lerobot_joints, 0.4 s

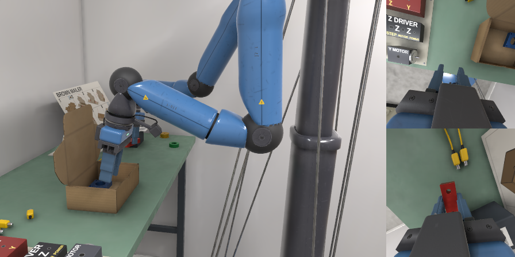R joints 23 22 67 8 -90 -95, 541 -380 63, 5 13 -99, 95 -32 0, 31. L joints 2 -13 127 0 -102 0, 389 224 161, 21 1 -98, 2 -100 0, 35. Torso joints 824. Base. Camera 73 984 478, 14 -96 -24, -99 -15 3
{"right_j1.pos": 23.3, "right_j2.pos": 22.3, "right_j3.pos": 67.0, "right_j4.pos": 8.1, "right_j5.pos": -89.7, "right_j6.pos": -94.8, "right_grip.pos": 33, "left_j1.pos": 1.6, "left_j2.pos": -12.8, "left_j3.pos": 126.5, "left_j4.pos": -0.1, "left_j5.pos": -101.6, "left_j6.pos": -0.2, "left_grip.pos": 37, "t1.pos": 823.5, "forward.pos": 0.0, "left.pos": 0.0, "turn_left.pos": 0.0}

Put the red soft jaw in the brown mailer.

{"right_j1.pos": 14.3, "right_j2.pos": 12.1, "right_j3.pos": 87.7, "right_j4.pos": 8.1, "right_j5.pos": -97.3, "right_j6.pos": -71.0, "right_grip.pos": 0, "left_j1.pos": 1.4, "left_j2.pos": -12.8, "left_j3.pos": 126.5, "left_j4.pos": -0.1, "left_j5.pos": -101.6, "left_j6.pos": -0.1, "left_grip.pos": 37, "t1.pos": 823.6, "forward.pos": -0.1, "left.pos": 0.0, "turn_left.pos": 0.0}
